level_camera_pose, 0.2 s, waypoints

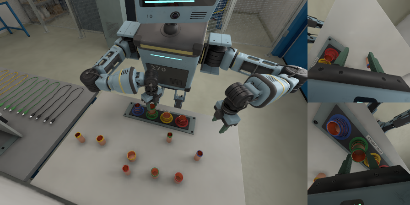R -12 630 520, 1 100 1, 74 -1 68, 42. L 311 574 355, -1 100 -1, 20 0 -98, 58. Base. Camera 727, 0 75 66, 100 0 0
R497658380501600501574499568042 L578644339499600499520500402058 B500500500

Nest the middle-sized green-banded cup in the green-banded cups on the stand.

R497660380501600501574499568033
